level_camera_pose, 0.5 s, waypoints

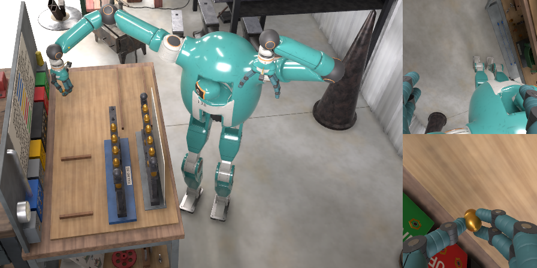R -582 1500 1631, -1 100 1, 90 1 -44, 7, tips 0 -11 142, 12 15 146, -12 11 144. L 294 1170 1332, 0 100 0, -96 0 28, 126, tips 0 75 145, 12 -74 147, -12 -74 147. Base. Camera 2446, 4 73 68, 100 -6 0
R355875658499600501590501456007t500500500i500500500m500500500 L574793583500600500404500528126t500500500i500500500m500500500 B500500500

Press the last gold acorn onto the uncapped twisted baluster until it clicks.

R361869649499600501590501456000t500534475i500466479m500473485 L573793583500600500404500528126 B501500500
